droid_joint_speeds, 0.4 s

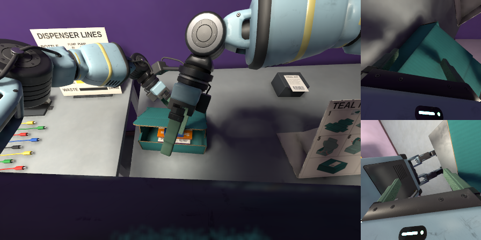R joints 125 18 -105 103 144 -69 -5, 308 21 284, -59 27 -76, 75 -18 -64, 110. L joints 108 15 -126 58 -18 60 139, 540 44 104, -29 -64 -71, -67 -40 63, 110. Torso joints 465. Base. Head 2 56. Camera 147 2 591, 56 2 -83, 4 -100 0

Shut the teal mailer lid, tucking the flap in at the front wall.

[-0.51, -0.62, 0.24, -0.88, -0.01, -0.74, -0.26, 0.00, 0.00, 0.00, 0.00, 0.00, 0.00, 0.00, 0.00, 0.00, 0.000, 0.000, 0.000, 0.000, 0.00, 0.00]
